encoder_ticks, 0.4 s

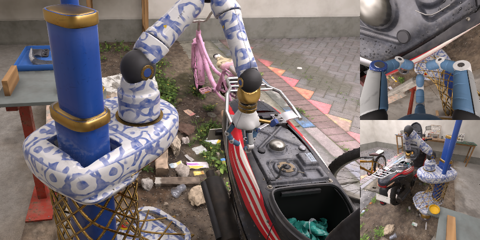R joints 11 44 -53 129 68 40 75, 269 -297 33, 6 -1 -100, -98 19 -6, 29, tips 0 -23 133, 19 11 133, -19 11 133. Torso joints 480. Base. Camera -671 -775 705, 68 55 -49, 64 -76 3
2176,2550,1446,3518,2824,2499,2906,29,0,-23,133,19,11,133,-19,11,133,480,0,0,2048

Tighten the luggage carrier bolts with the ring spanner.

2132,2526,1451,3562,2842,2469,2906,24,0,-16,130,19,11,133,-20,11,133,480,0,0,2048
